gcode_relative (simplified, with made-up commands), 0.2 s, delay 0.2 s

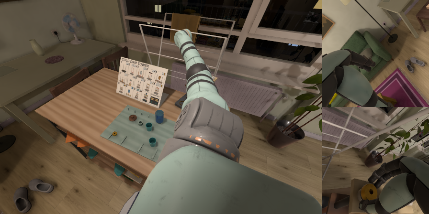R 193 -839 285, 0 0 -100, -73 -68 0, 31, tips 12 17 105, 20 61 105, 5 61 105. L 461 318 527, 0 0 -100, -100 0 0, 81, tips 13 10 103, 18 -89 104, 3 -90 105. Base. Head -63 46. Camera 30 -73 699, 31 -62 -72, -89 -46 0

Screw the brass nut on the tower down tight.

T1 G91 G1 X-0.9 Y0.2 Z0.2 A0.1 B-0.1 C21.3 S31.3
T2 G91 G1 X-1.0 Y-0.2 Z0.4
